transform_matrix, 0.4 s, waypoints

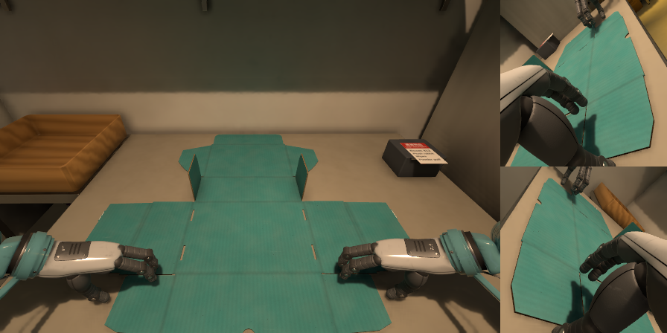R 409 -216 29, 9 25 -96, 32 91 26, 73, tips 15 2 124, 21 91 125, 4 91 125. L 404 221 29, 8 -24 -97, -34 91 -26, 73, tips 15 -3 124, 21 -91 125, 4 -91 125. Base. Head 0 36. Camera 183 0 450, 81 0 -58, 0 -100 0
right matrix: -0.943 0.321 0.085 0.409 0.332 0.910 0.249 -0.216 0.003 0.264 -0.965 0.029; gripper: 0.073; thumb: 0.015 0.002 0.124; index: 0.021 0.091 0.125; middle: 0.004 0.091 0.125
left matrix: -0.938 -0.338 0.080 0.404 -0.347 0.906 -0.244 0.221 0.010 -0.256 -0.967 0.029; gripper: 0.073; thumb: 0.015 -0.003 0.124; index: 0.021 -0.091 0.125; middle: 0.004 -0.091 0.125
base: 0.000 0.000 0.000
head: -0.001 0.622

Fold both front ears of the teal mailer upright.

right matrix: -0.943 0.322 0.086 0.408 0.333 0.910 0.249 -0.198 0.002 0.264 -0.965 0.021; gripper: 0.062; thumb: 0.015 0.003 0.124; index: 0.021 0.091 0.126; middle: 0.004 0.090 0.125
left matrix: -0.938 -0.338 0.081 0.404 -0.347 0.906 -0.243 0.202 0.009 -0.256 -0.967 0.021; gripper: 0.062; index: 0.021 -0.091 0.126; middle: 0.004 -0.090 0.125
head: -0.001 0.624
